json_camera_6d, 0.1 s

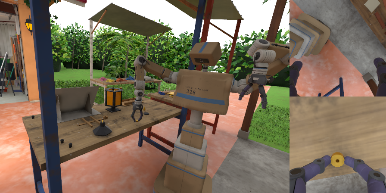R -67 201 1169, -8 97 23, 85 -5 52, 21, tips 0 -20 146, 0 18 146. L 575 27 744, -9 97 24, 11 25 -96, 126, tips 0 75 146, 0 -74 147. Base. Camera 515, 9 -97 -24
{"right": {"position": [-0.067, 0.201, 1.169], "rotation": [-0.519, -0.240, 0.820, 0.851, -0.053, 0.523], "gripper": 0.021, "thumb": [0.000, -0.020, 0.146], "index": [0.000, 0.018, 0.146]}, "left": {"position": [0.575, 0.027, 0.744], "rotation": [0.990, 0.057, 0.132, 0.114, 0.248, -0.962], "gripper": 0.126, "thumb": [0.000, 0.075, 0.146], "index": [0.000, -0.074, 0.147]}, "base": [0.000, 0.000, 0.000]}

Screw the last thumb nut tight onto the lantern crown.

{"right": {"position": [-0.075, 0.159, 1.171], "rotation": [-0.577, -0.242, 0.780, 0.812, -0.066, 0.580], "gripper": 0.006, "thumb": [0.000, -0.014, 0.144], "index": [0.000, 0.010, 0.144]}, "left": {"position": [0.576, 0.028, 0.744], "rotation": [0.990, 0.057, 0.132, 0.114, 0.248, -0.962], "gripper": 0.126, "thumb": [0.000, 0.075, 0.146], "index": [0.000, -0.074, 0.147]}, "base": [0.000, 0.000, 0.000]}
